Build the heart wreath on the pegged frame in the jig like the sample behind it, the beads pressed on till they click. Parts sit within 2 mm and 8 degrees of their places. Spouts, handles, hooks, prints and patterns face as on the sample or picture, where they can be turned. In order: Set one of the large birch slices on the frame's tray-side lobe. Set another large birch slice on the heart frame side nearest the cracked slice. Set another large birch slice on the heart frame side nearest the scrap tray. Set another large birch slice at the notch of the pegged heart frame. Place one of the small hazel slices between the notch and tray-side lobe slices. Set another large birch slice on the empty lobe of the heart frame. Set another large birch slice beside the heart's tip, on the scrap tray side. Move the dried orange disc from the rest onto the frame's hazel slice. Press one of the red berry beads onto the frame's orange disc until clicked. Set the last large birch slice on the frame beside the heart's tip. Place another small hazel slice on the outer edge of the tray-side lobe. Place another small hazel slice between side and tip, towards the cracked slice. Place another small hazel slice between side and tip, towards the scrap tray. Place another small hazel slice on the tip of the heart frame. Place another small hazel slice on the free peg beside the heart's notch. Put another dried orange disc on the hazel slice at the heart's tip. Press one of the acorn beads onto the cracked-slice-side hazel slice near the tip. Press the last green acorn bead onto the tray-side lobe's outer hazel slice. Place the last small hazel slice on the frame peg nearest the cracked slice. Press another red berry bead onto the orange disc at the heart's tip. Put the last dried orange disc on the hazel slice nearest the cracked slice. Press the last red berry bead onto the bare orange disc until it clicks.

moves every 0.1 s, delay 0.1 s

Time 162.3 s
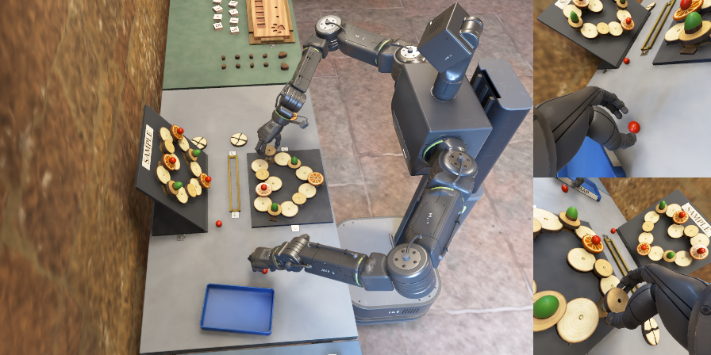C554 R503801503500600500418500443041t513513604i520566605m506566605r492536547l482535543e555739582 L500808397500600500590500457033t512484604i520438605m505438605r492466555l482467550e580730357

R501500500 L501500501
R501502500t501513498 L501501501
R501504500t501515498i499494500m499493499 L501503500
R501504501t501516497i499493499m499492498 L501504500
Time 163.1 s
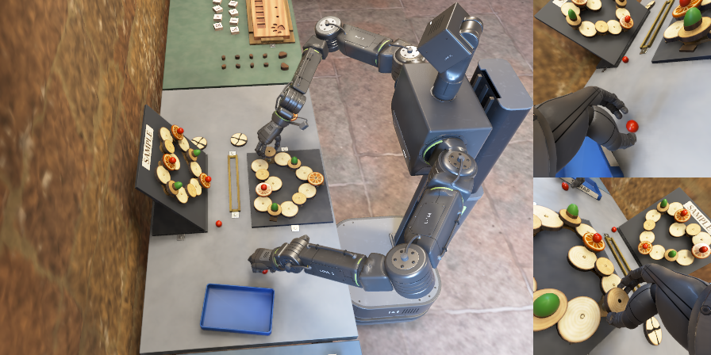C554 R503803503500600500418500443040t513513604i520566605m505566605r492536547l482535543e555740582 L500810397500600500590500457033t512484604i520438605m505438605r492466555l482467550e580731358

R501504500t500513498i499494499 L501504500
R501505500t500514498i499493499m500493498 L501504500
R501506500t501516497m500492498 L501504500
R501506500 L501504501
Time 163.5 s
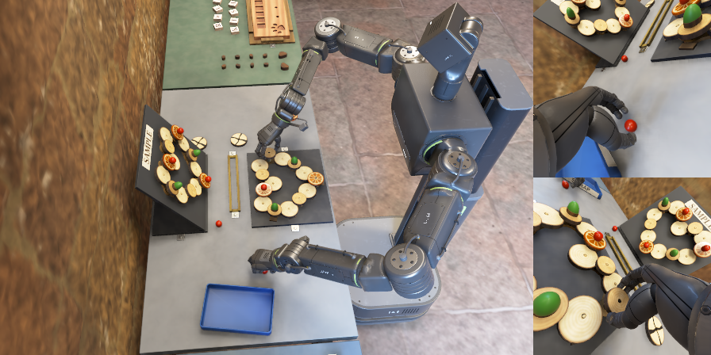C554 R503805502500600500418500443040t513513604i520565605m505566605r492536547l482535543e555741581 L500811397500600500590500457033t512484604i520438605m505438605r492466555l482467550e579732358

R501506501 L501503501
R501506501t500513498m500493499 L501503501
R501507500t500511499i500495500m501494499 L501503500
R501507500 L501504500
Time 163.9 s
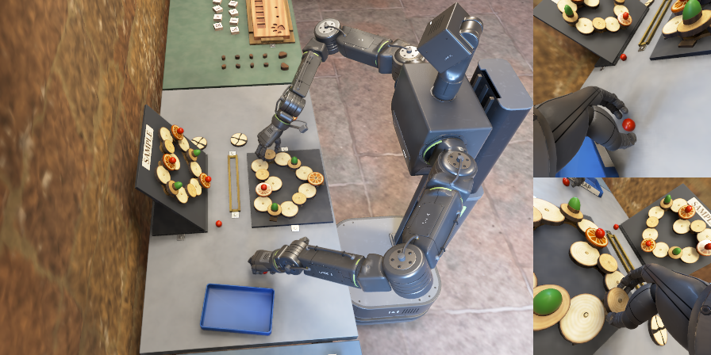C554 R503807503500600500418500443040t513513604i520566605m505566605r492536547l482535543e555742581 L500813397500600500590500457033t512484604i520438605m505438605r492466555l482467550e579732358

R501505500
R501503500m500494499
hold
hold
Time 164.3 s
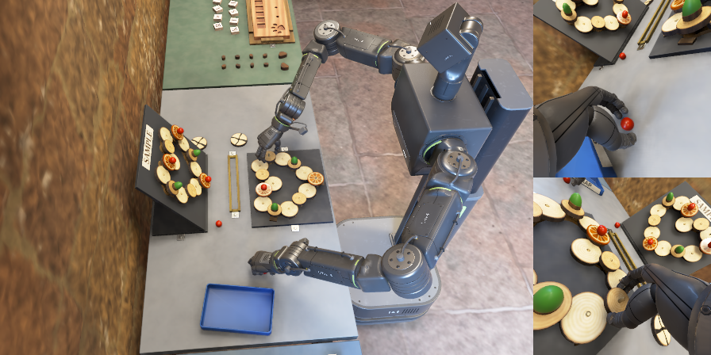C554 R503809502500600500418500443040t513513605i521565606m506566605r492536547l482535543e555743581 L500814397500600500590500457033t512484604i520438605m505438605r492466555l482467550e579733358

hold
Rt500509499i499496499m500495499 L501500501t500498500i500503500m500503500
Rt500503500i500499500m500498500 Lt500496500i500505500m500505500
Rt500499500i500501500m500501500 L501501501m500505500
Rt500499500i500501500 Lt500496500i500505500m500505500
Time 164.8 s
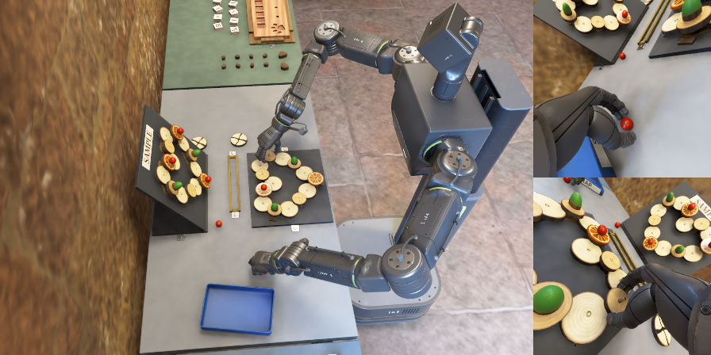C554 R503809502500600500418500443042t512512605i521566606m506567606r492536547l482535543e555743581 L500814397500600500590500457026t513481604i520442605m505442605r492466555l482467550e579733358

Rt500498500i500502500m500502500 Li500505500m500505500
R501499501t500498500i500503500m500503500 L501499500t500497500i500505500m500505500
R501492501t500494500i500506500m500506500r500499501l500499501 Lt500497500i500505500m500505500
R502485503t500494500i500506500l500500502e499489501 Lt500497500i500505500m500505500
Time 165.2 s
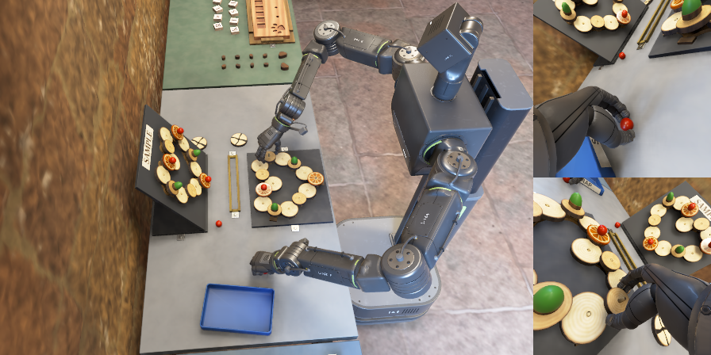C554 R503808503500600500418500443048t512509605i521570606m506570606r492536547l482535543e555743581 L500814397500600500590500457018t513478604i520448605m505448605r492466555l482467550e579733358

R506481514r500498505l500498504 Lt500496500i500505500m500505500
R511482529t500498500i499502500r500499504l500499503 Lt500501500i500505500m500500499
R517487546l501499504 Lt500497500i499502500m500502499
R521492558r500500502l501499503 L502498501t501490497i499504498m500505497r500500499l501500499
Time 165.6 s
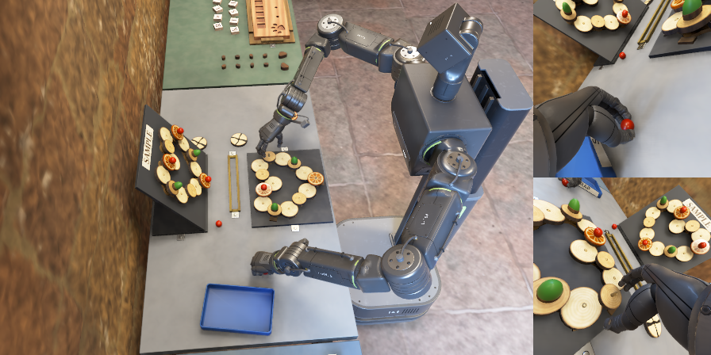C554 R506803510499600500418499443057t512504605i520574606m506574606r492534551l482533547e561738587 L500814397500600500590500457016t512479605i521451606m505449605r492466555l482467550e579733358

R524497564 L502493501t502482495i498505497m500508497r500500497l501500498
R525499566r500500502 L502487501t501486496m500506497e500492499
R525500566l500500501 L502475502m500507498l501500498
R525500566501500499500r500500502 L504466506i499506498m499507497r500500498l501500498
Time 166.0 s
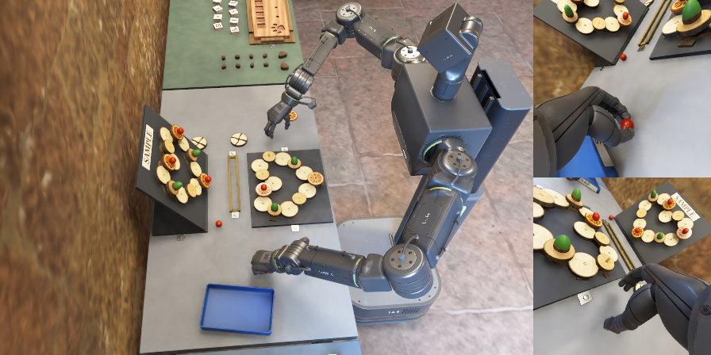C554 R513802531499600500418499443057t512504605i520574606m506574606r492534553l482533549e579735599 L500811397500600500590500457013t513477604i520451605m506450605r492466553l482467548e579731358

R524501566 L510460519r500500498
R524503565 L519460534r500500498l500500498
R521510558r500500501 L526471549
R518517549 L531483558t501486496i499507498m500508497r500500498l500500498
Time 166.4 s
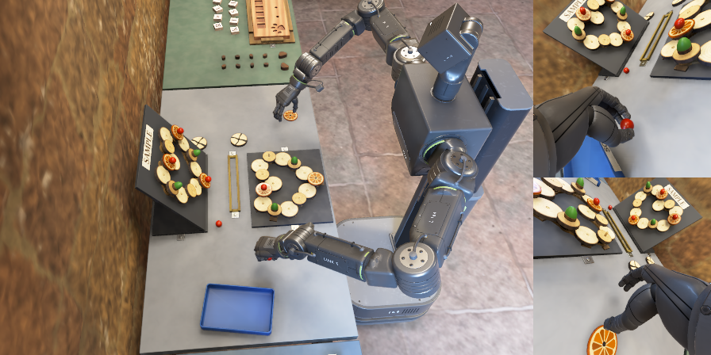C554 R521803552500600500418500443057t512504605i520574606m506574606r492534555l482533550e598733605 L505798406500600500590500457013t513477604i520451605m505450605r492466551l482467546e583727356

R512521532 L534494562t501484495m500509496r500500498
R507519518 L534498564t502482494i498508497l500499498e481504511
R503512507 L535500564m500509496r500499498e475505516
L535500564501499500500e470505520
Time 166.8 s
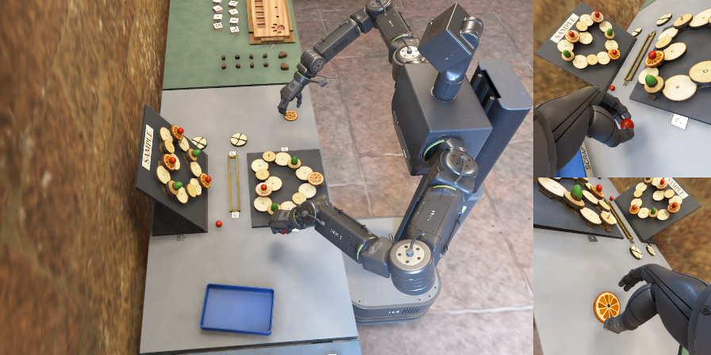C554 R524809561500600500418500443057t512504605i520574606m506574606r492534555l482533550e601732605 L515797427500600499590500457013t513476604i520451605m505450605r492466549l482466544e578727359

L536500564l500499499
L536499564
L536499565
R501500499 L535500564t501483495r500499499e457510545
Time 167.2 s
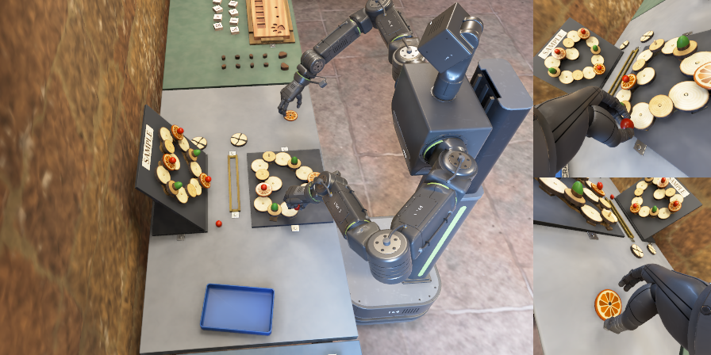C554 R524810561500600500418501443057t512504605i520574606m506574606r492534555l482533550e601733605 L527797448500600499591500458013t513476604i520451605m505450605r492466548l482465543e566731368

L535500564
L534500562
L531502556e464506557
L526505546e470495556
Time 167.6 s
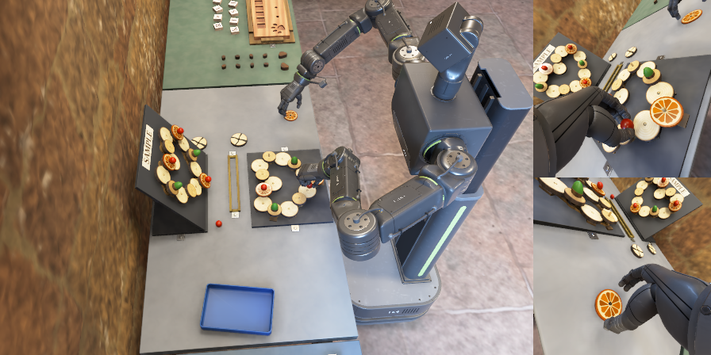C554 R524810561500600500418501443057t512504605i520574606m506574606r492534555l482533550e601732605 L538797469500600500591500458013t512476604i520451605m505450605r492465547l482465543e552734386

L518507531e479490543
L512508518e487490529
hold
L503503502
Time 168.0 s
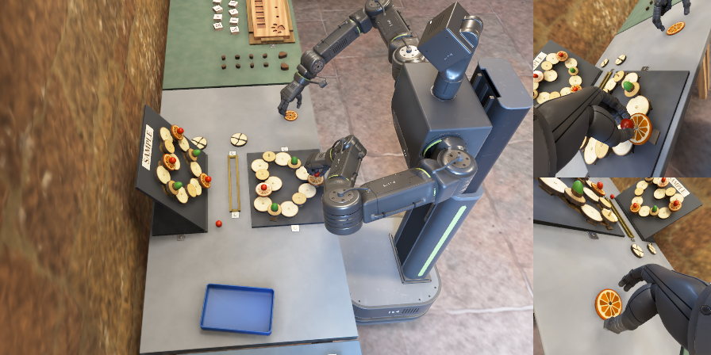C554 R524810561500600500418501443057t512504605i520574606m506574606r492534555l482533550e601733605 L542800478500600500591500458013t512476604i520451605m505450605r492465547l482465543e546731398

hold
hold
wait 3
R501499498 L501499498
hold
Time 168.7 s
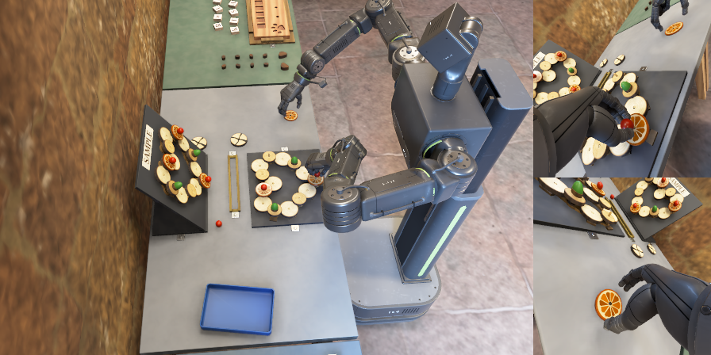C554 R524810561500600500418500443057t512504605i520574606m506574606r492534555l482533550e601733605 L542800478500600500591500458013t512476604i520451605m505450605r492465547l482465543e546731398

hold
hold
L500500499
hold
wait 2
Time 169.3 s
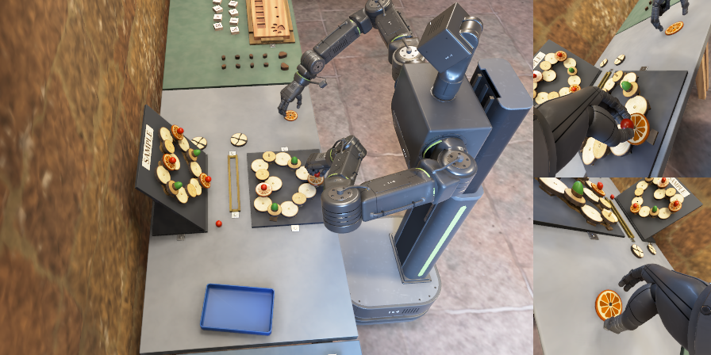C554 R524810561500600500418501443057t512504605i520574606m506574606r492534555l482533550e601733605 L542800478500600500591500458013t512476604i520451605m505450605r492465547l482465543e546731398

hold
Rt500499500i499502500m499496499 Lm499510495r499499500
Rt500494500i497507500m498483492
Rt500489499i495512499m499467475
Rt500487498i494513498m500468462
Rm502480466
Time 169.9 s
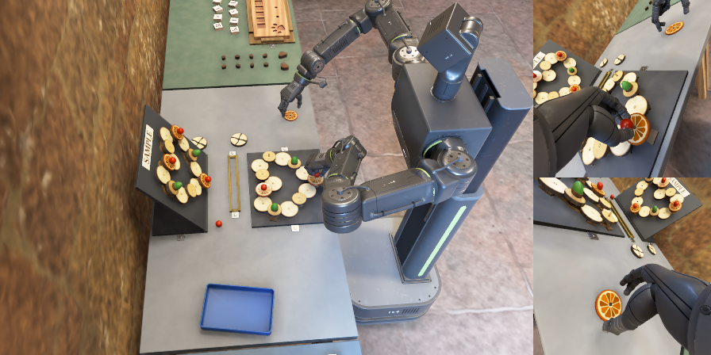C554 R524810561500600500418500443056t512497604i516583605m503549591r492534555l482533550e601733605 L542800478500600500591500458012t512476604i520451605m504451605r491464547l482465543e546731398

hold
Rm500499493
Rm500500498
Rt500499500m500500499
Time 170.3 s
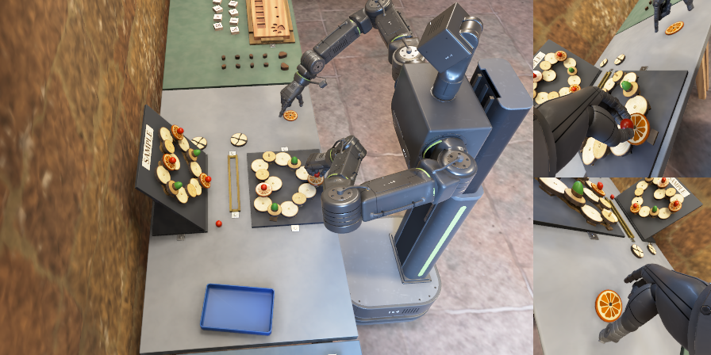C554 R524810561500600500418500443060t512490603i513589604m505536563r492534555l482533550e601733605 L542800478500600500591500458012t512476604i520451605m504451605r491464547l482465543e546731398

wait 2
Rt501504501i500496501
R501500499t501510500i500489498 Li499507498
R501501499t500514495i500483490 L499501500
R501502499t500515488i500485487 L499503500
R501502499t500512488i500491489 L499504500
R501503499t500504493i500497495 L501505500
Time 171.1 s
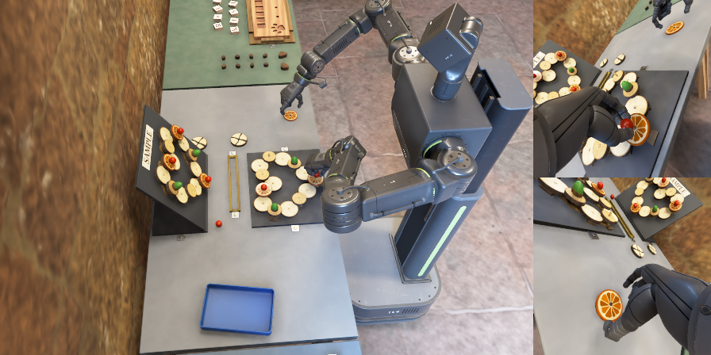C554 R524810561500600500418501443034t513506597i513570594m505536563r492534555l482533550e601733605 L542801478500600500591500458012t512476604i520451605m504451605r491464547l482465543e546732398

R501503499t500502498i500500499 L501505500
R501503499t500503499i501496499m500500499r500500499 L502505500
R501502499t500502498i500499500r500500501 L501504499
R500502499t500502500i500496500r500500499 L501503499
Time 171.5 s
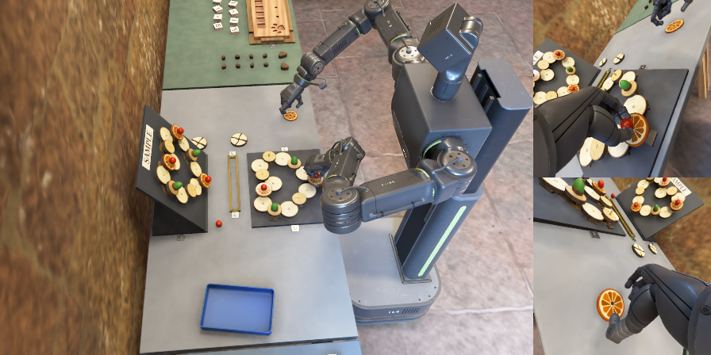C554 R524812561500600500418500443029t513510592i513567591m505536562r492534555l482533550e600733605 L542802478500600500591500458012t512476604i520451605m504451605r491464547l482465543e546733398

R500502499t500500499i500502500r500500501
R501502499m500500501
Ri500502500 L501500499
hold
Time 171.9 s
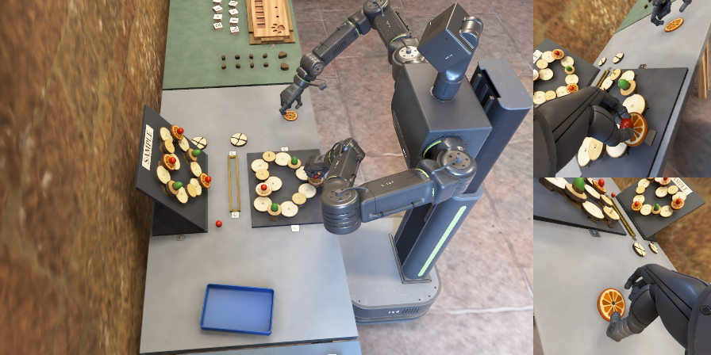C554 R524813561501600500418501443028t513511591i513568591m505536562r492534556l482533550e600733605 L542803478500600500591500458012t512476604i520451605m504451605r491464547l482465543e546734398

hold
L501500499t501476491i498511496m500512494
L501502499t504464481i496518491m500519489
L501505499t505460477i496520490m500521487
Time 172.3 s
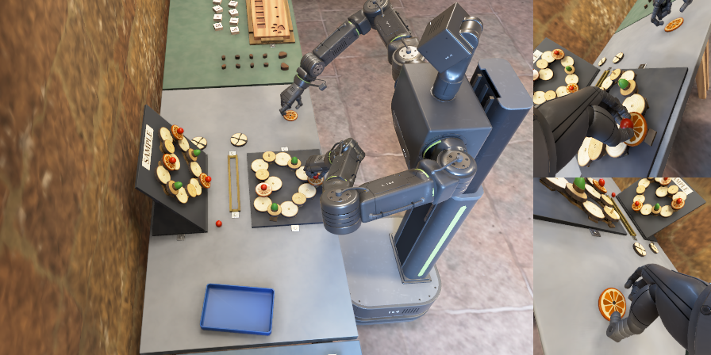C554 R524813561500600500418501443028t513511591i513568591m505536563r492534556l482533550e600733605 L542803478500600500591500458010t511475604i522452605m503451605r491464547l482465543e546734398

L501507499t506460477i494521490m500522487
L501508499t508461477i492517492
L501510499i494519490m499523486
L500511499t510461477i494520490
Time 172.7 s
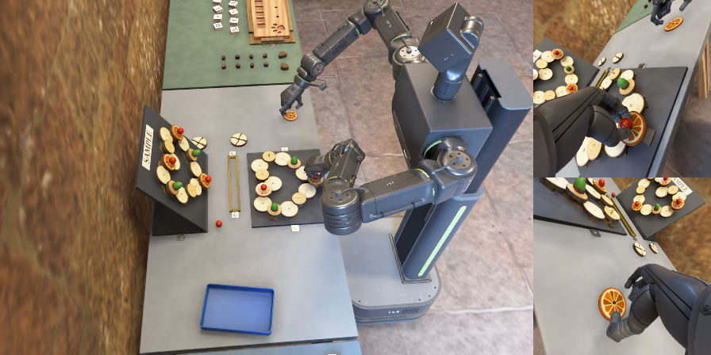C554 R524813561500600500418500443028t513511591i513568591m505536563r492534556l482533550e600733605 L542804478499600500591501458009t508474603i521453605m505451605r491464547l482465543e546735398

L500514499i495521489m499522487
L500500499500500500500
hold
hold
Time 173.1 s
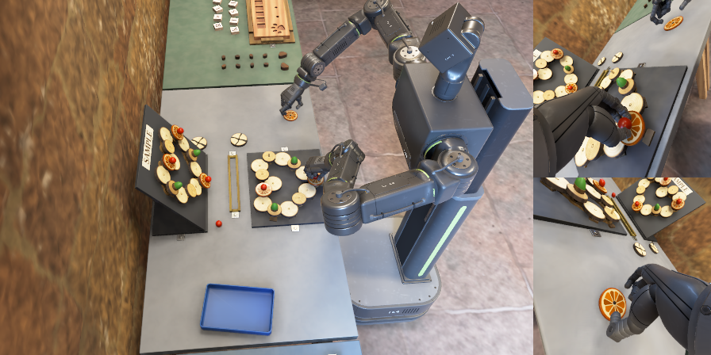C554 R524813561500600500418501443028t513511591i513568591m505536563r492534556l482533550e600733605 L542804478500600500591500458010t508474604i520453605m505451605r491464547l482465543e546735398

hold
L501499498500500500500
hold
Rt499497501i499503502
R501501499t500493506i500508507
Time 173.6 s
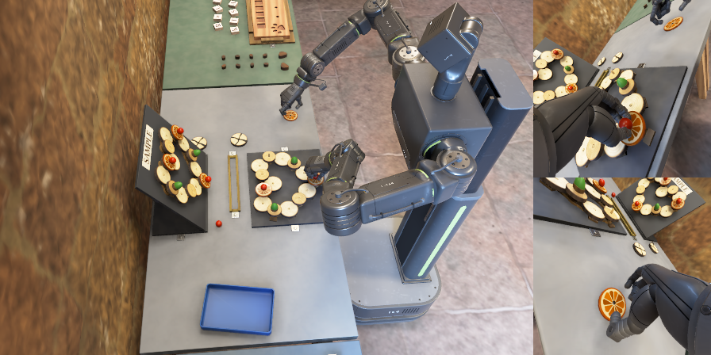C554 R524813561500600500418500443029t513511591i513568592m505536563r492534556l482533550e600733605 L542804478500600500591500458010t509474604i520453605m505451605r491464547l482465543e546735398

R501502499t500493506
R501503498i500504504
R501504498t500498502
R501505499
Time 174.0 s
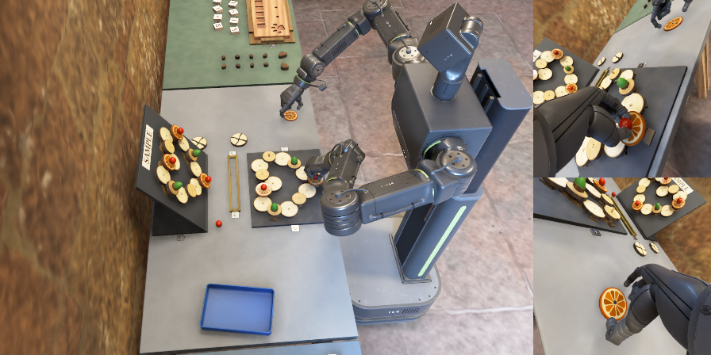C554 R524814561500600500418500443039t513504597i513575598m505536563r492534556l482533550e599733605 L542804478500600500591500458010t509474604i520453605m505451605r491464547l482465543e546735398

R501506499
R501506499
R501506499
R501505499
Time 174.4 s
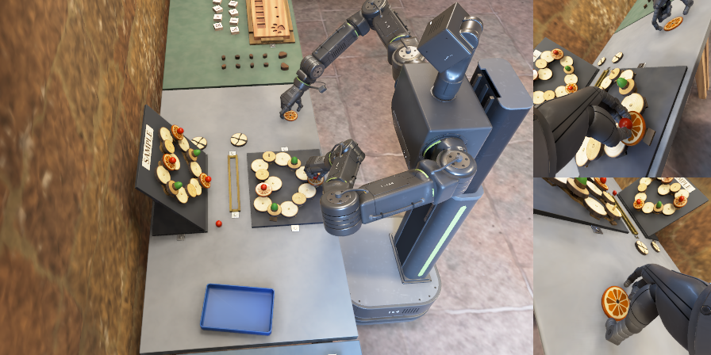C554 R524816561500600500418501443040t513504597i513575598m505536563r492534556l482533550e598734605 L542804478500600500591500458010t509474604i520453605m505451605r491464547l482465543e546735398

R500505499
hold
hold
Lt509461478i496520490m499521488
R501502499t500505494i500495494 Lt504479493i498510496m500511495
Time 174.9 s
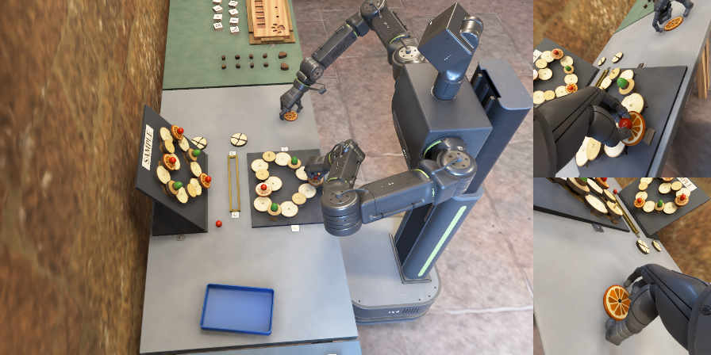C554 R524817560500600500418500443040t513503597i513575598m505536563r492534556l482533550e597734605 L542804478500600500591500458010t509474604i520452605m505451605r491464547l482465543e546735398

R501504499 Lt500501500i500499500m500501500
R501505499t500505495i500495495 Lm500499500
R501504499t500505497i501496498 Lt500501500i499498500m500498500
Rt500503500i501498501m500500499r500500499 Lt500501500i500498500m500497500
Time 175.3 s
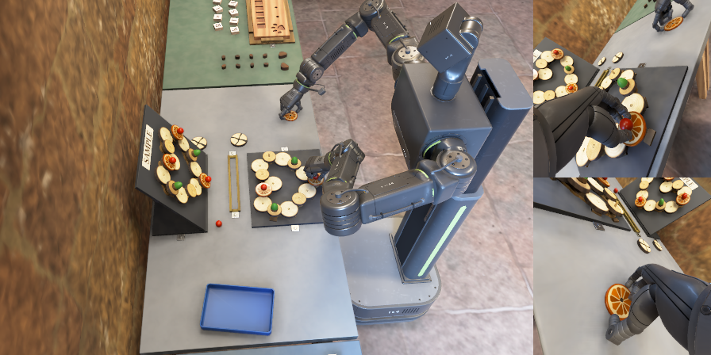C554 R524818560500600500418501443032t513508591i513570592m505536563r492534556l482533550e597734605 L542804478500600500591500458015t508477604i520450605m505450605r491464547l482465543e546735398

Rt500505500i501495501m500500498r500500498l500500499 Lt500502500i500497500m500497500
Rm500500497l501500498 Lt502507500i500490500m500490500r500502502l500501502
R501501500i500494500r500500497 L501498499t503505500i499489500m500492500r500502505l500501504
R501496500m500500497l501500498 L501489500t503503500i500492500r500500504l501502505
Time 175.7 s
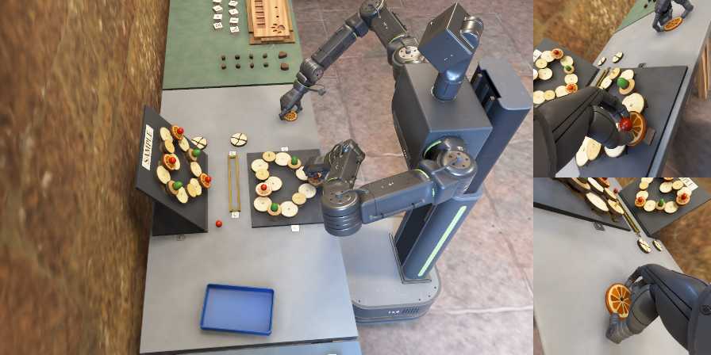C554 R524818560500600500418500443032t513509591i513570593m505536560r492534554l482533548e597734605 L542804478500600500591500458028t510482604i520442606m505442605r491466549l482466545e546735398

R501488499 L498478498t502500500i500497500r500500503l500500502e499477499
R500469495m500500497r500500498l500500498e504497501 L484474491500500499500t502499500r500500502l501501502e503468490
R498452488 L468476483500499499500e508467480
R492448473t500505499m500500498r500500498 L452484474r500500502l501501502e513477471
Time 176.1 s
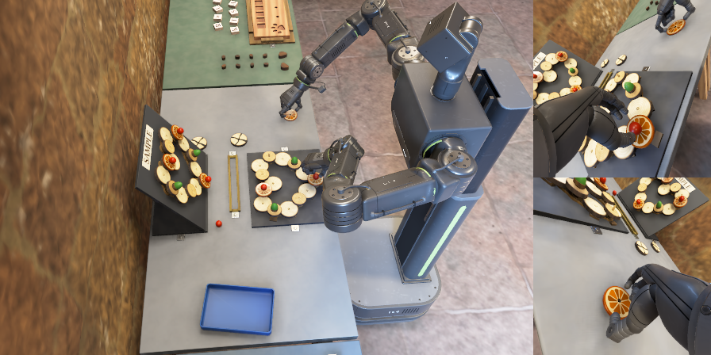C554 R523811559500600500418501443026t513512591i513566592m505537557r492534551l482533546e599733605 L537798476500600500591499458030t512482604i520439606m505440605r491466553l482468548e547727395

R487456458t500507498i501494497m500500498r500500498l500501498 L443491468500498500500e514485472
R482473447t500501499i500497499m500500506r500500505l500500504 L439497466500497500500r500500502l500500501e512491478
R485487458t501502500i501495500 L454499475
Ri500496501 L475499486l500499501
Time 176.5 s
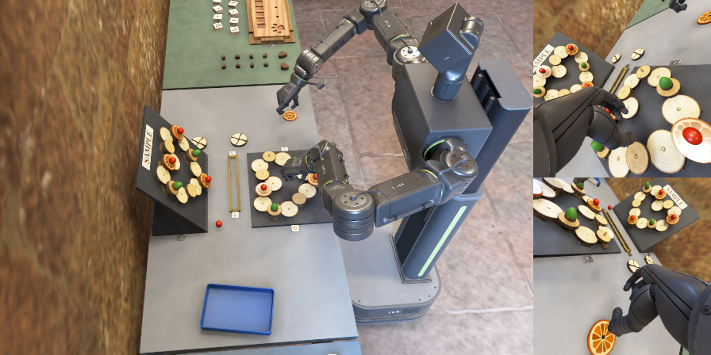C554 R518800545501600501418501443020t513516590i514562591m505536561r492533554l482533548e592733604 L519796466501600500592499460030t513482604i520439606m505440605r491466554l482468549e551723387

R498498491t500502500i500495500 Lr500500501
Rt500503500i500495500
Rt500504500i500495500
Rt501504500i501495500 L501500499
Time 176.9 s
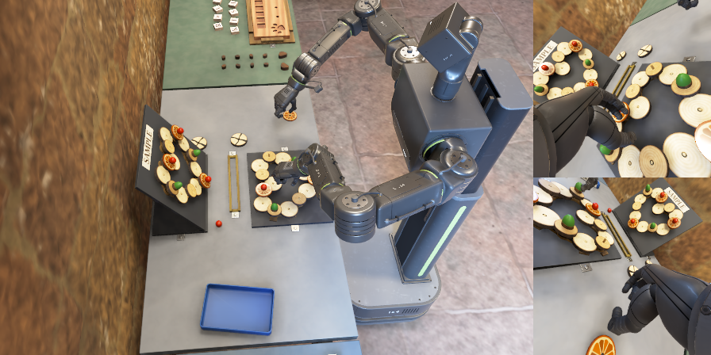C554 R518799543500600500418501443014t514519591i514556592m505536563r492534556l482533550e590733603 L517795465501600500592499461030t513482604i520439606m505440605r491466555l482467550e552723386

Rt501504500i501495500
Rt501504500i501495500
Ri500495500
Rt500504500i500495500
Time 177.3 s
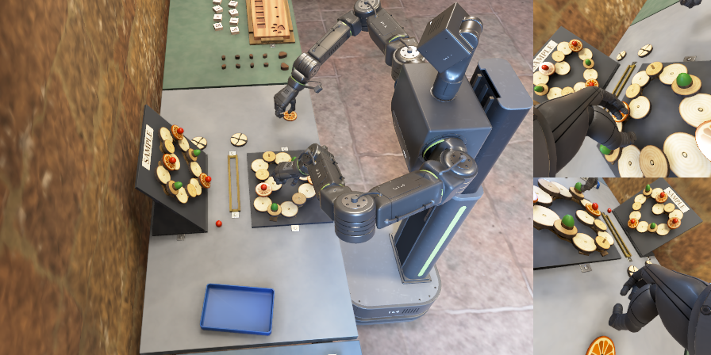C554 R517800543500600500418501443007t515523591i515550592m505536563r492534556l482533550e590733603 L517795465501600500592499461030t513482604i520439606m505440605r491466555l482467550e552723386

Rt500497500i499509500 L501499499
Rt499494500i499512500
hold
hold
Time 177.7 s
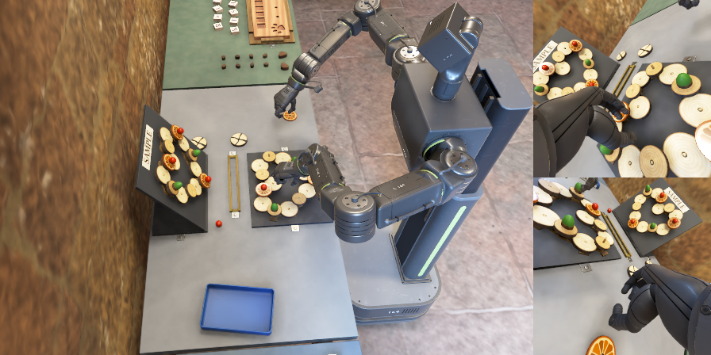C554 R517800543500600500418501443015t514520591i514559592m505536563r492534556l482533550e590733603 L517795465501600500592499461030t513482604i520439606m505440605r491466555l482467550e552723386

hold
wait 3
R503494504 L498496498
R505491512 L492492495501499501500
R511493529 L479490488
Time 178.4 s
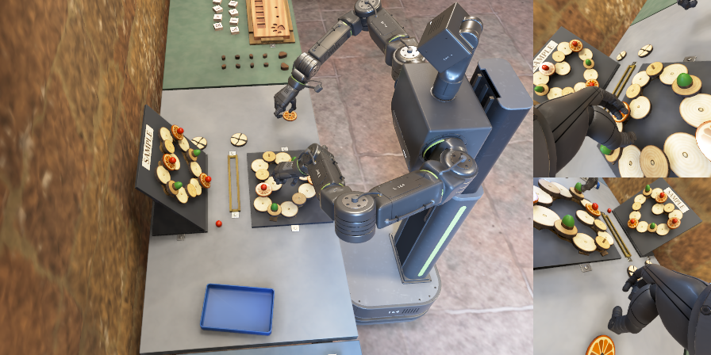C554 R518798544500600500418501443017t514519591i514560592m505536563r492534556l482533550e592733604 L516794465501600500592499461030t513482604i520439606m505440605r491466555l482467550e552722386

R516501544 L466491481500498501500
R516522545 L453494474500497500500e503494496
R513540536 L444497469500496500500e500496501
R508544521 L438499467500496501500e498497504
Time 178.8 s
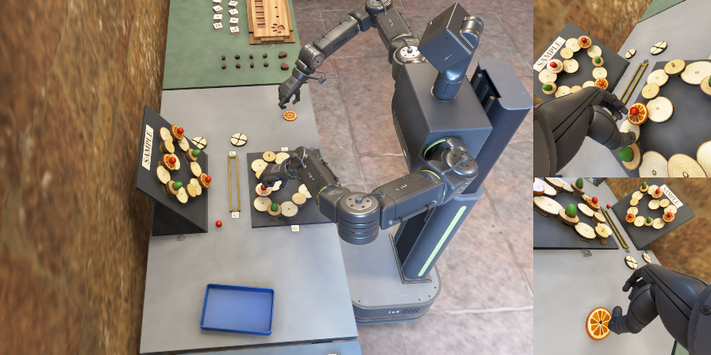C554 R522803558500600500418500443017t514519591i514560592m505537563r492534556l482533550e601732605 L502792458501600500593499463030t513482604i520439606m505440605r491466555l482467550e553720385

R504536510 L435499465500495501500
R502520503 L436499465500495501500
R502509500 L437500465500495501500
L439507467500495501500
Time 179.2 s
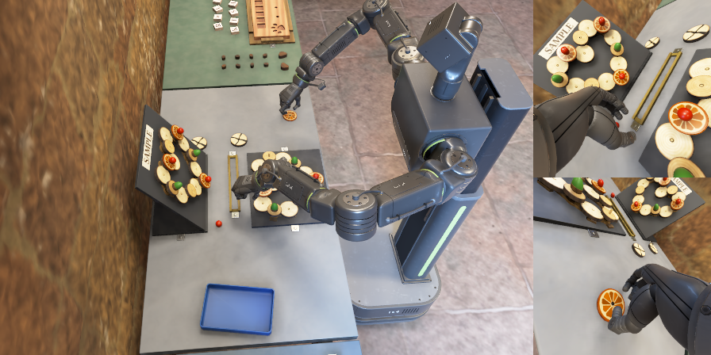C554 R523813561500600500418500443017t514519591i514560592m505537563r492534556l482533550e599733605 L481792446501600500595499468030t513482604i520439606m505440605r491466555l482467550e551722387

L443518470500496501500
L456531476500496501500
L470540483500497501500e490534524
L485538490500497501500e493527519
